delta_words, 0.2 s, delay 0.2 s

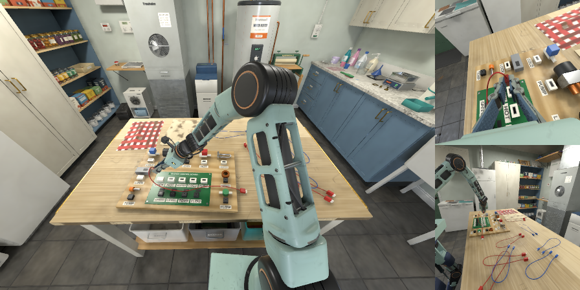R -292 560 440, -75 66 3, 5 1 100, 11. Base. Camera 678, 0 68 74, 100 0 0

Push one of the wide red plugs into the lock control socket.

R right 1 down 6 tipaway 0 close 10 B500500500
